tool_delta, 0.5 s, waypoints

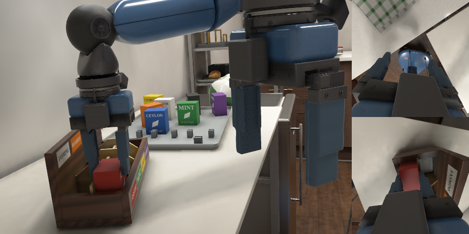R -127 205 553, 0 100 1, -100 0 3, 41. L 94 123 332, 0 100 0, -42 0 91, 94. Base. Camera 287, -2 23 97, 100 8 0

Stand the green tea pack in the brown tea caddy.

R498500490500500500515 L500500500 B500500500
